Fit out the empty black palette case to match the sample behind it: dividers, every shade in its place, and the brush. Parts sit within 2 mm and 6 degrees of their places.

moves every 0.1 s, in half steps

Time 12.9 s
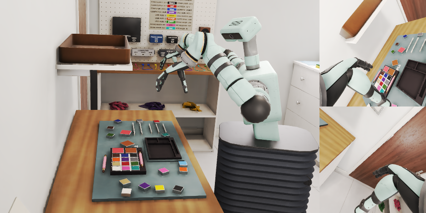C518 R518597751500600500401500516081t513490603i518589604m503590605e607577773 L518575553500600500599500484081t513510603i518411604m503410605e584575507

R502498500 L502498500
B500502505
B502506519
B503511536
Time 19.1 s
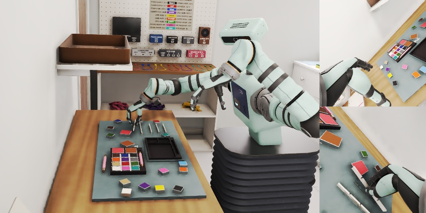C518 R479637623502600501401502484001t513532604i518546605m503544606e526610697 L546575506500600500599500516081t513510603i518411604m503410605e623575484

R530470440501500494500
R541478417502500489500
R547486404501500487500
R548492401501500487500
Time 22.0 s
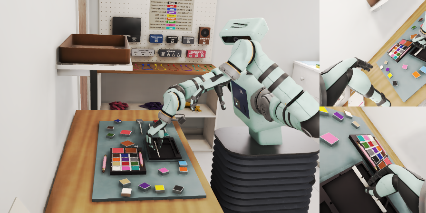C518 R506641567514599505406515468001t513532604i518546605m503544606e526606646 L546575506500600500599500516081t513510603i518411604m503410605e623574484

R500498502503506503500
R500498502502508510500
R505498503498504521500
R509500502496498528500
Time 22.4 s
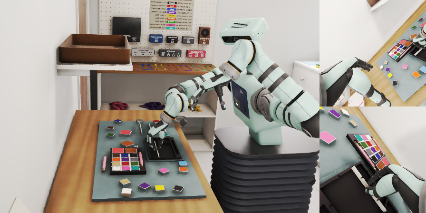C518 R506641567506600505404507472001t513531604i518546605m503544606e527606646 L546575506500600500599500516081t513510603i518411604m503410605e623574484

R507498503496498519500
hold
hold
R502498502
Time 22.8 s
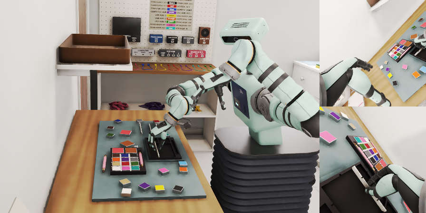C518 R507641567497600504404498471001t513531604i518546605m503544606e527607647 L546575506500600500599500516081t513510603i518411604m503410605e623574484

R502498502499500504500t500501500
R505502503498500517500
R507506503498498527500t500499500i500501500m500501500
R507504503498498521500t500499500i500502500m500502500
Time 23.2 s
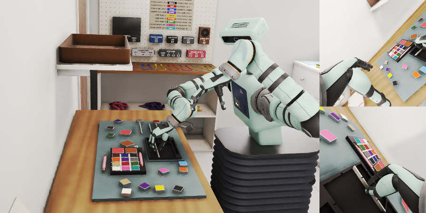C518 R507642566486599503405487471002t513531605i518546605m503544605e527608647 L546575506500600500599500516081t513510603i518411604m503410605e623574484

R505500503498500509500t500498500i500503500m500503500
Rt500497500i500504500m500504500
Rt500492500i500506500m500509500
Rt500490500i500506500m500509500
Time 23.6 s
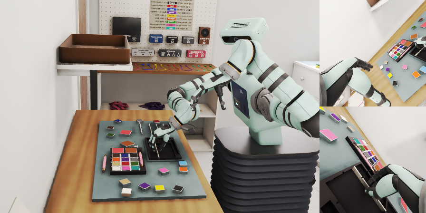C518 R507643567482598502406483471009t513529604i518551605m503549605e527609647 L546575506500600500599500516081t513510603i518411604m503410605e623574484

R502494502502500498500t500490500m500506500
R498478502502500483500t500491500
R495462503502502471500t500496500
R492462518502502479500t500502501
